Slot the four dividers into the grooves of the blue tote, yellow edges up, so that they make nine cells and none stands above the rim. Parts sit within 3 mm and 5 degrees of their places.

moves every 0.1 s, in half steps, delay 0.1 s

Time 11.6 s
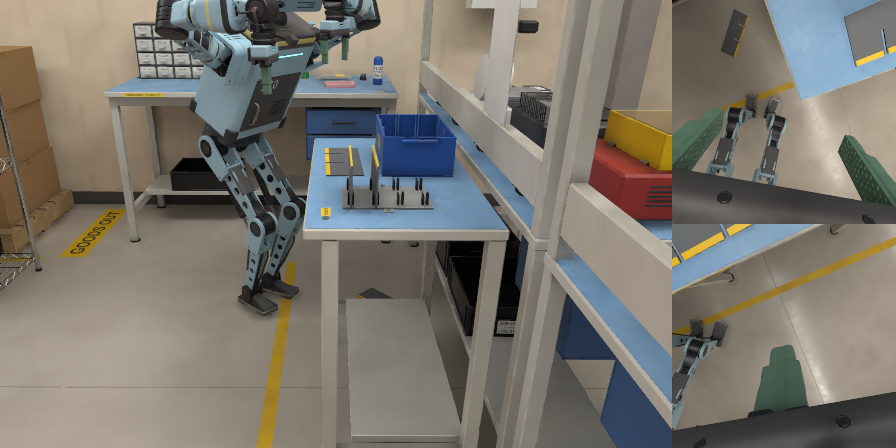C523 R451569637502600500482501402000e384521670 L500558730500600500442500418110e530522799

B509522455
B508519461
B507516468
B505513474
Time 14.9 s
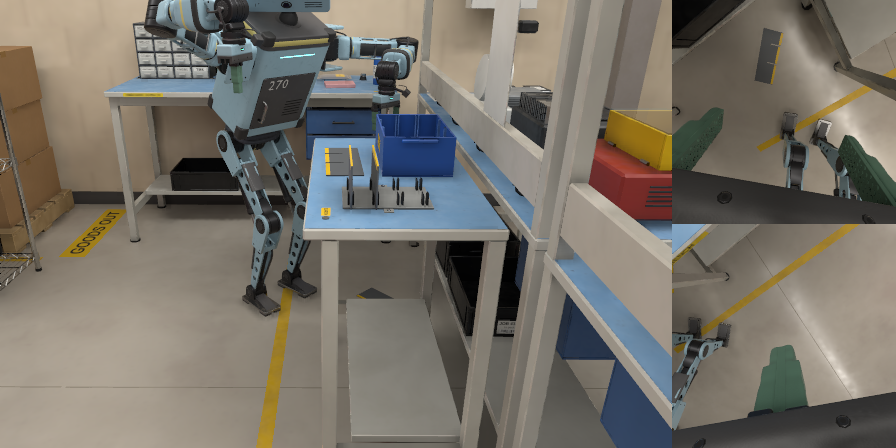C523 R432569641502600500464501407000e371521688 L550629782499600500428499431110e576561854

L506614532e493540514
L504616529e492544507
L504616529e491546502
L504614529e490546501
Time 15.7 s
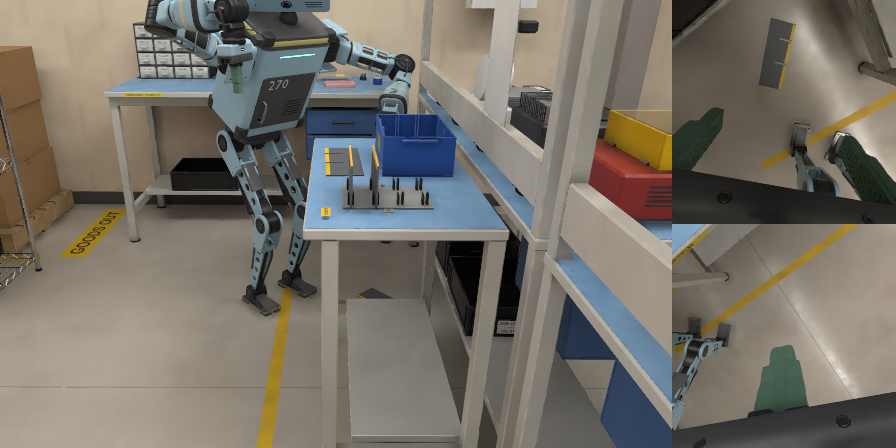C523 R432569641502600500464501407000e371521688 L552676794499600500428499431110e572580856

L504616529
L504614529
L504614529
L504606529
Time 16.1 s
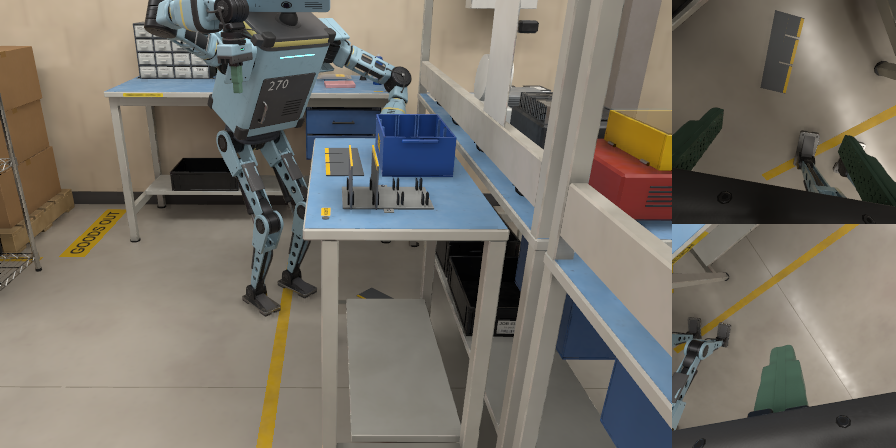C523 R432569641502600500464501407000e371521688 L553704802499600500428499431110e568593853

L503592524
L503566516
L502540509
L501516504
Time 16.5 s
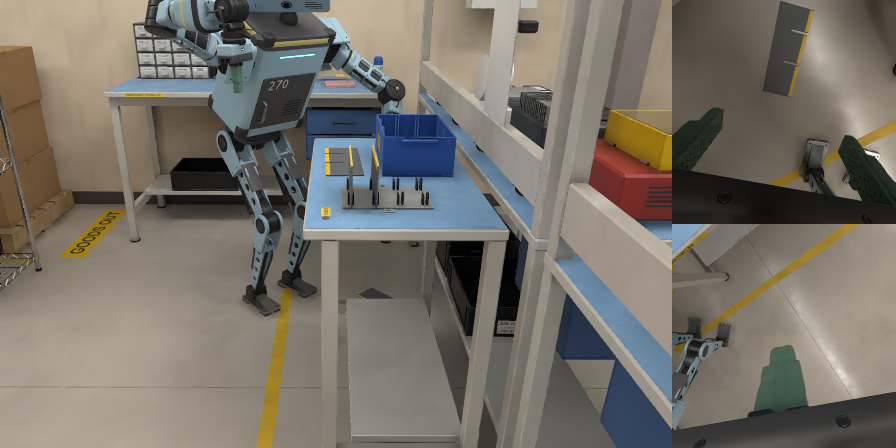C523 R432569641502600500464501407000e371521688 L553724807499600500428499431110e562604848

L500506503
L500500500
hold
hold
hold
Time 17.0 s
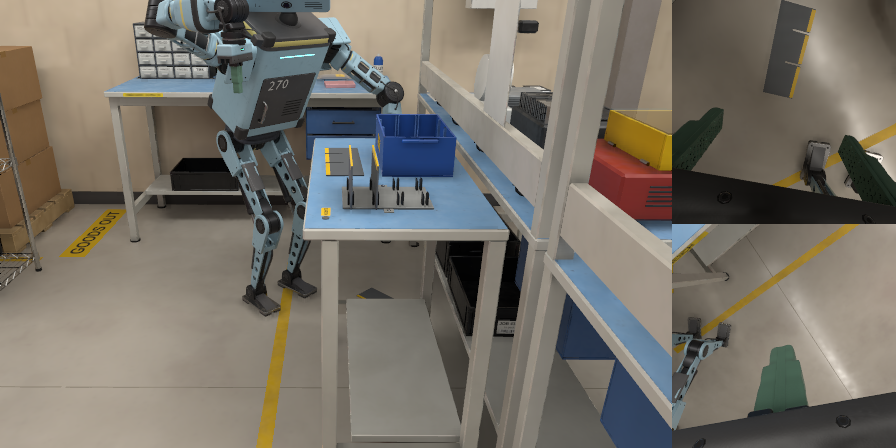C523 R432569641502600500464501407000e371521688 L554726807499600500428499431110e561605848

L499500498
L499500496 B499501500
L496500493500502500500 B498503500
L495500488 B498506500
L494500487 B497508500
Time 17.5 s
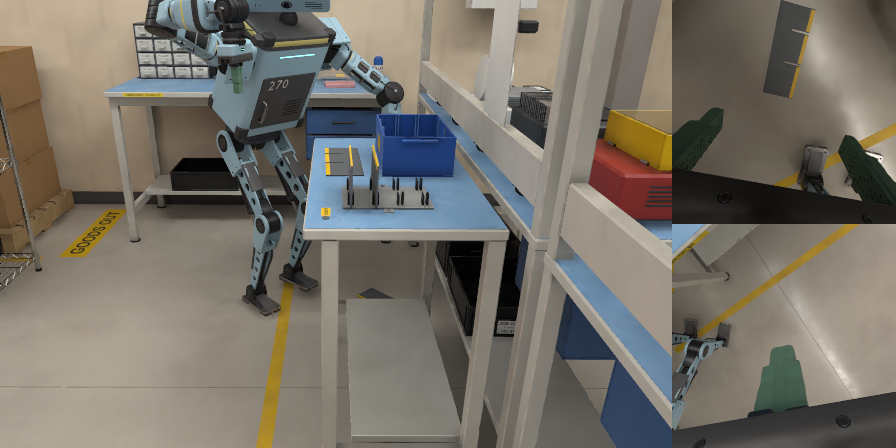C523 R432569642502600500464501407000e371521689 L553726807499600500427499431110e561606848

L496500483e499500480 B496509500
L493500480 B496510500
L490500477 B496511500
L490502477 B495512500
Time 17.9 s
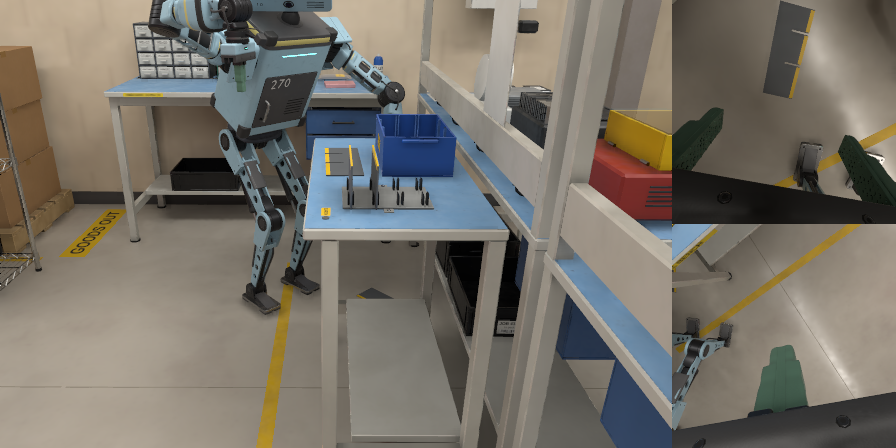C523 R434569646502600500464501407000e373521693 L553726807499600499427499431110e562606848

L489500472 B494513500
L488498471 B494514500
L488500471 B494515500
L488500468 B494515500
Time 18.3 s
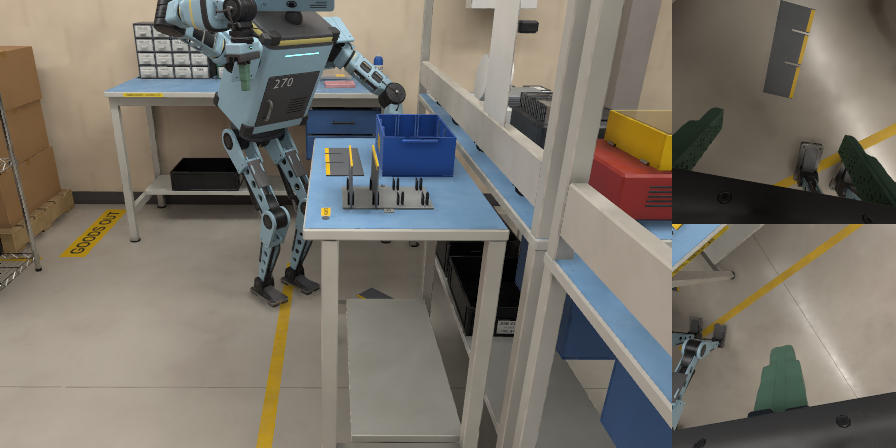C523 R436569651502600500464501407000e375521698 L553726807499600500427499431110e563607850

L489500470 B494515500
L488500471 B494515500
L486500472 B494514500
L489500472 B494514500
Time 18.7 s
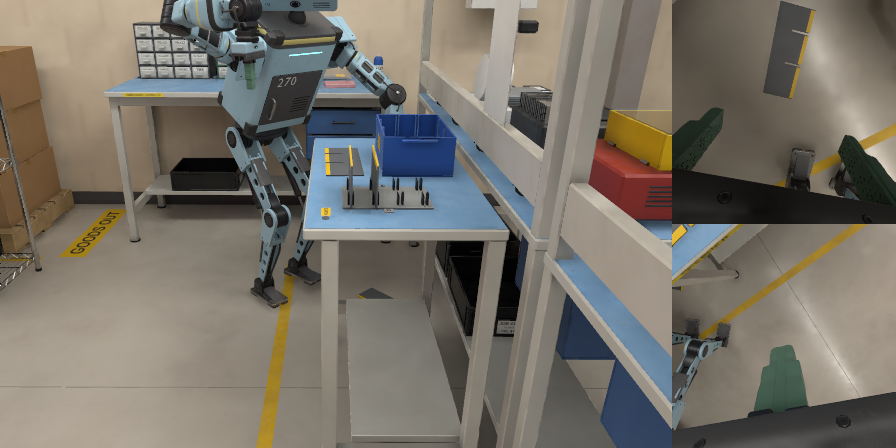C523 R439569657502600500464501407000e378521705 L554726807499600500427499431110e564609852

L490500474 B494513500
L489500475 B495512500
L490500479 B496510500
L493500480 B496509500
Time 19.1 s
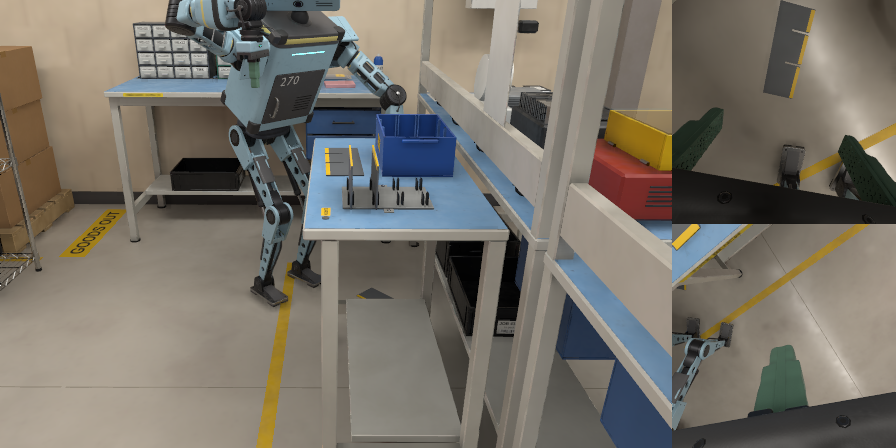C523 R442569664502600500464501407000e380521710 L554727807499600500427499431110e565610853

L494500484 B496508500
L495500488 B497506500
L496500493 B498504500
L498500494 B499503500
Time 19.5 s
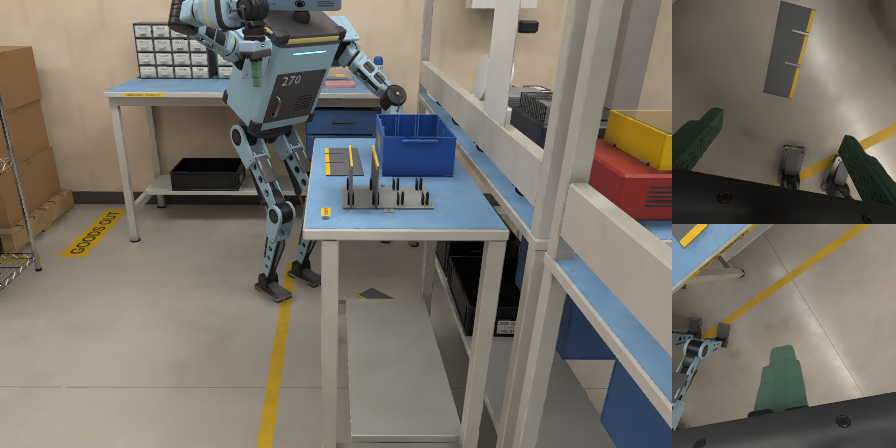C523 R443569667501600500464501407000e382521714 L554727807499600499427499431110e565611854

hold
hold
hold
hold
R500504500 L500502500
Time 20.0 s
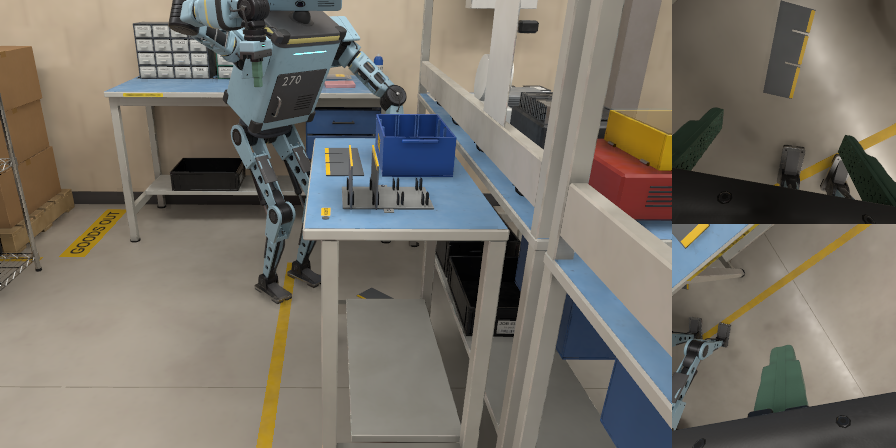C523 R443569667502600500464501407000e382521715 L554727807499600500427499431110e565611854

R500510500e500508500 L498510501e500510503
R500518500e502516499 L497518503e501520504
R500524500e502524499 L497524503e504526505
R500528500e500530497 L500528500500500500500e503532503
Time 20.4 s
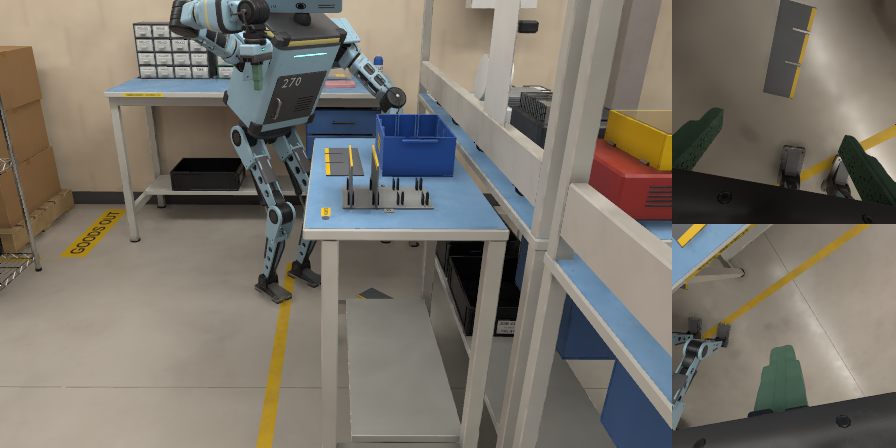C523 R443572667501600500464501407000e382523714 L553729808499600500427499431110e565613855

R500536500501500502500e500536497 L498536501e503538503
R500540500e500540497 L498542501e503544503
R500546500e497544497 L500546500e501548502
R500552500e496548495 L500552500e496550498
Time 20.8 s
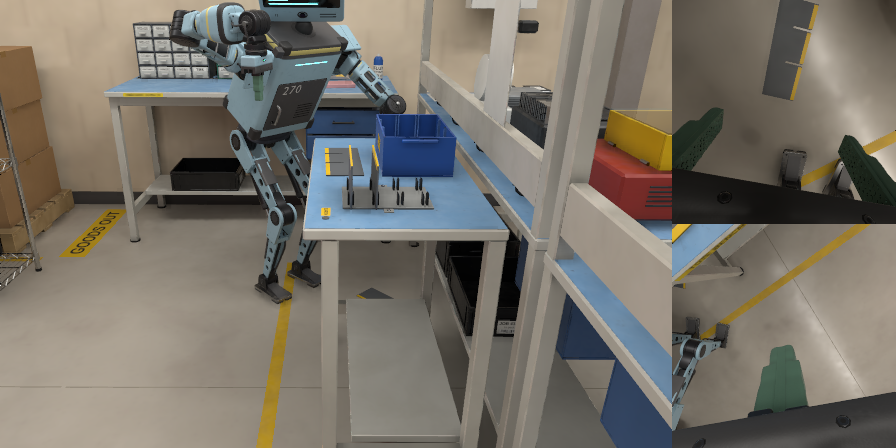C523 R443580667501600501464501407000e382530714 L553738808499600500427499431110e565621855

R500548500e497544497 L502546499e499546498
R502542499e497542497 L500542500e500544500
R502538499e497542497 L500540500500500500500e503540500
R500540500e497542497 L500542500e503542500
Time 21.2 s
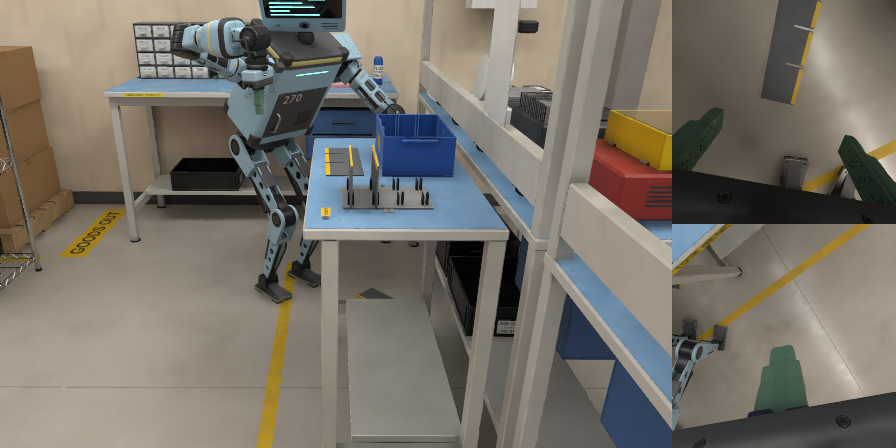C523 R443590667501600501464501407000e382540713 L553748808499600500427499431110e565631855

R500542500e497544497 L502542499e503544500
R500542500e497544497 L502542499e503544500
R500540500e497542497 L500538500e504542502
R500542500e497544497 L500540500e503542500
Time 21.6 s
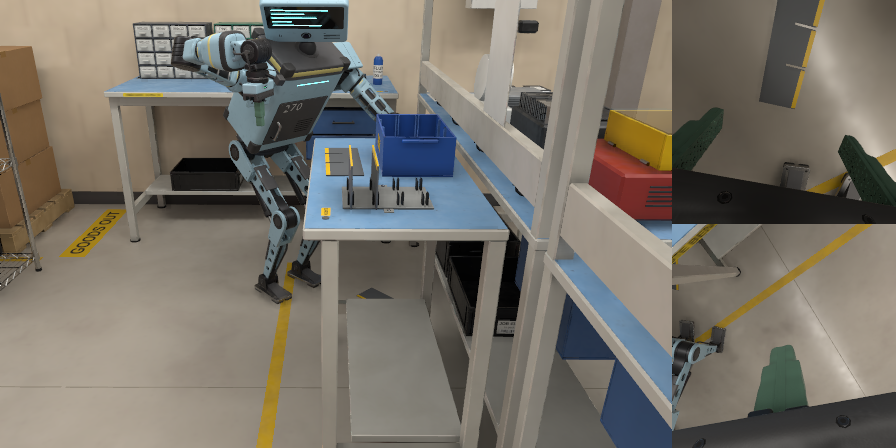C523 R443598667501600501464501407000e381549712 L553756808499600500427499431110e565640855

R500542500e497544497 L500542500e503542500
R499542498e497544497 L500542500e506542500
R499540498e499544496 L500538500e507542502
R500540500e499546496 L501538502e507542502
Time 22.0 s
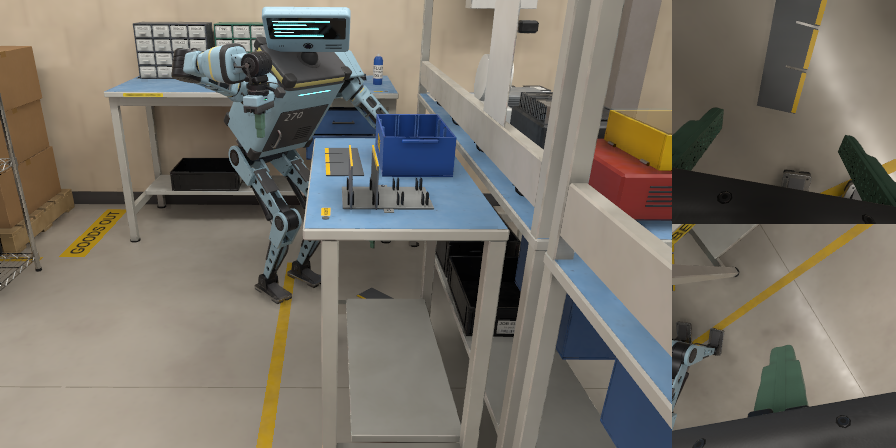C523 R443608667501600501464501407000e381559712 L553766808499600500427499431110e566650855

R502540499e499546496 L500540500e507542502
R502544499e499548496 L500544500e504546499
R500544500e499548496 L500544500e504546499
R500542500e499548496 L500542500e508544501
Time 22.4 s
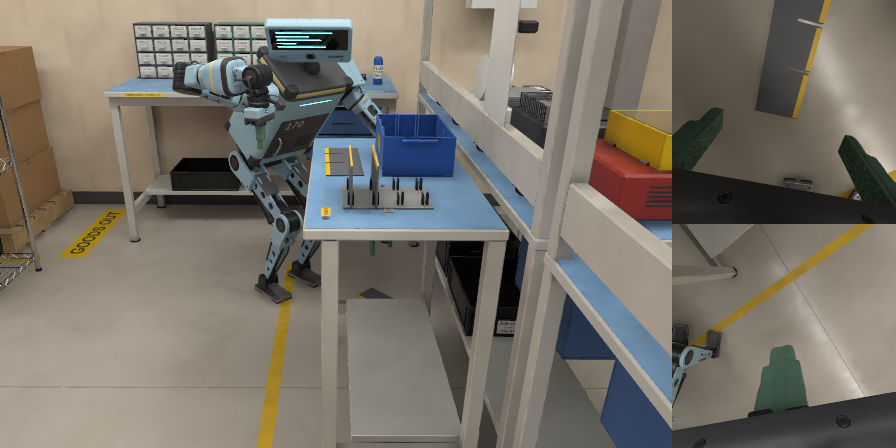C523 R443617667501600501464501407000e380569710 L553775808499600500427499431110e567659856

R500538500e499550496 L500540500e510544502
R500540500e499552496 L500540500e510546502
R500542500e498552494 L502542499e508546501
R500542500e500552494 L500542500e508546501
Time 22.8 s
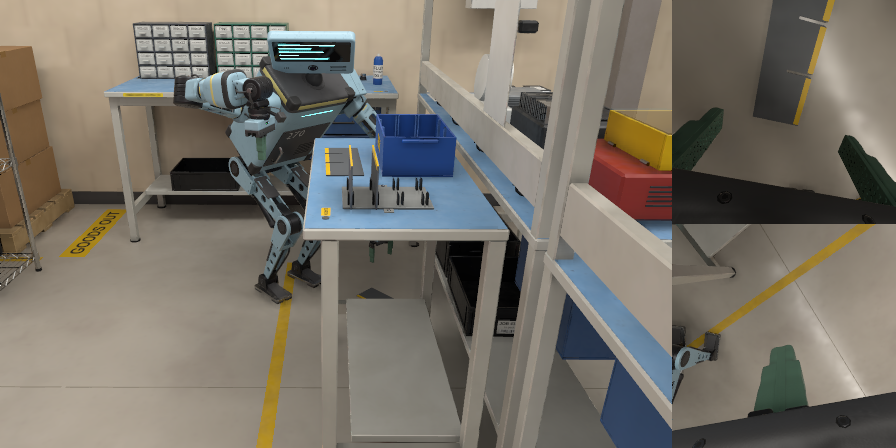C523 R443626667501600501464501407000e380580709 L553784808499600500427499431110e569668856

R500540500e500552494 L500540500e510546502
R500540500e500552494 L500540500e510546502
R500538500e500552494 L500538500e510546502
R500540500e500554494 L502540499e510546502
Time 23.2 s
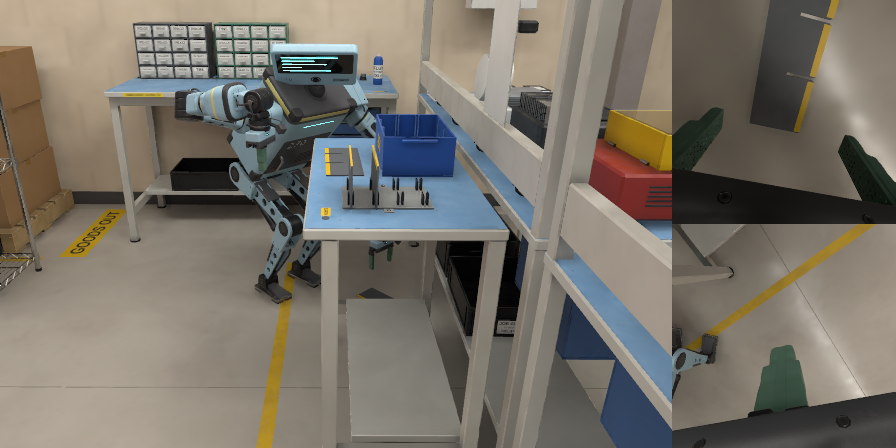C523 R444634667501600500464501407000e380591708 L553791808499600500427499431110e571678856

R500540500e500554494 L502540499e510546502
R500540500e500554494 L500540500e510546502
R500538500e500554494 L500538500e511546504
R498538501e499554496 L502538499e510546502
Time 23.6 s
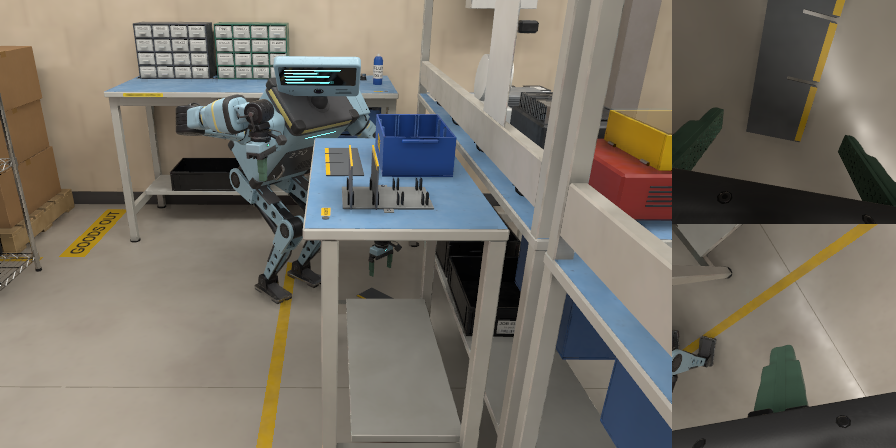C523 R444642667501600501465501407000e379603707 L553800808499600500427499431110e574688857

R498540501e499554496 L502540499e507546502
R500540500e499552496 L502540499e507544502
R500540500e499552496 L502540499e507544502
R498538501e499552496 L503538497e504542502
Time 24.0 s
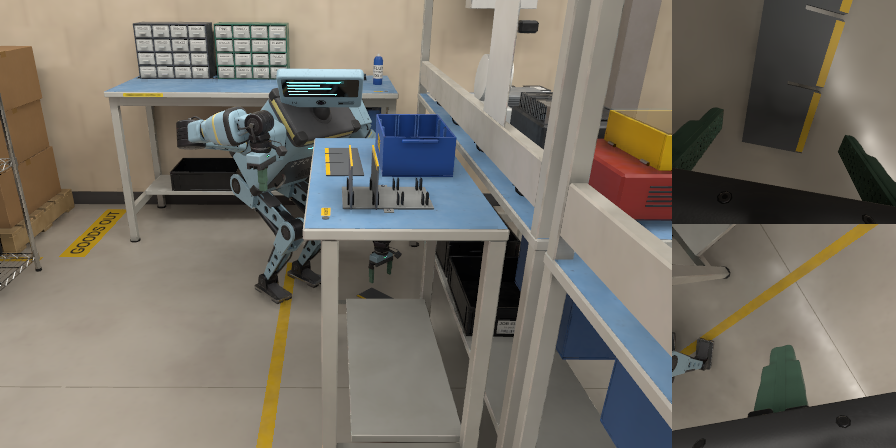C523 R443652667501600500465501407000e379614706 L553809808499600500427499431110e575698857

R498536501e497548497 L502536499e504540502
R498530501499500498500e497542497 L500532500e505536503
R500524500e499534498 L500526500499500498500e504530505
R500518500e499522498 L500520500e500522503
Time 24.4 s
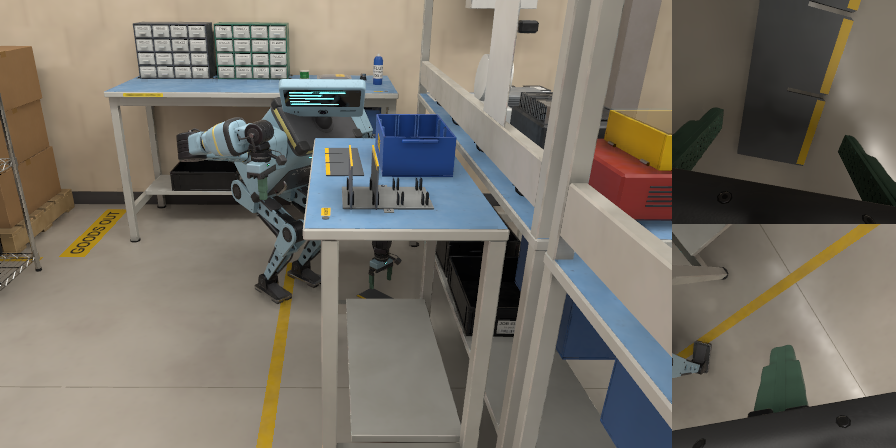C523 R443659667502600500465500406000e379625705 L554817807499600500427499431110e577707858

R500514500 L500514500e496514501
hold
L500502500
R500502500
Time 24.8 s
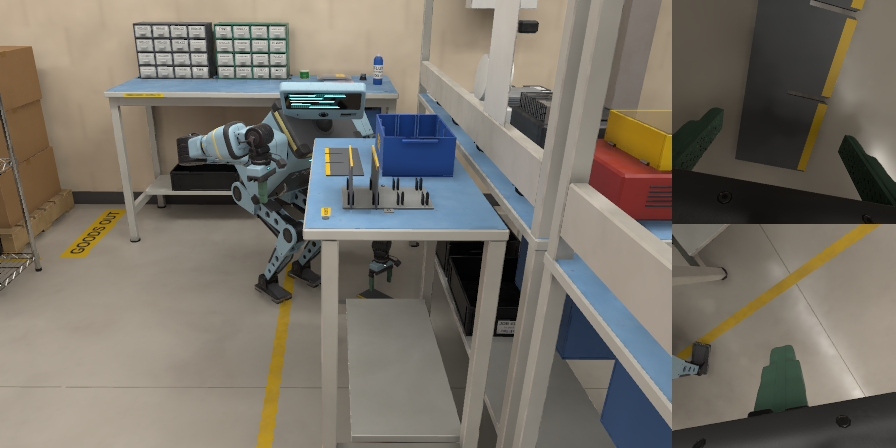C523 R443661667502600500465500406000e379628705 L554819807499600499427499431110e576710858

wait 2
L498514501
L497528503
L494548505
L491560505503500500500
